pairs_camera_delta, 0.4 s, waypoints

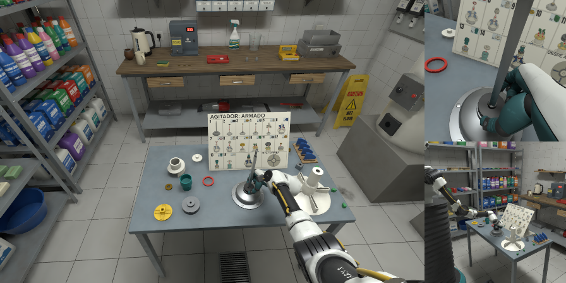R 171 205 935, -45 64 62, -4 -71 70, 27, tips 17 16 125, 15 71 125, 6 44 64, -10 43 57, -22 41 52. Base. Head -18 42. Camera 845, 0 -74 -67

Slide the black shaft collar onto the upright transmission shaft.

position x=+0 y=+1 z=+1 grip=+9 thumb thumb_x=+0 thumb_y=-8 thumb_z=+0 index index_x=+0 index_y=+9 index_z=+0 middle middle_x=+0 middle_y=+0 middle_z=+1 ring ring_x=+0 ring_y=-1 ring_z=+0 little little_x=+1 little_y=+0 little_z=+0 | base forward=+0 left=+0 turn_left=+0.0
